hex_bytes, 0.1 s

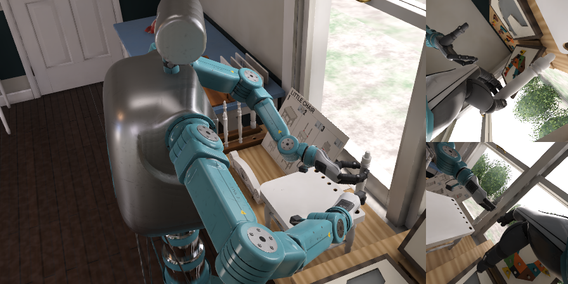R 296 854 794, 27 91 33, 57 -42 70, 96, tips 15 -12 123, 21 106 124, 4 106 125. L 380 845 972, 100 5 5, -5 3 100, 18, tips 15 -29 124, 24 -62 125, 6 -62 125. Base. Camera 1216, -4 59 81, 100 7 0

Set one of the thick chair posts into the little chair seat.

80080080080080080000080080080080080080080080080081A8068068017F3809F7B800800800800800800800800800800800800
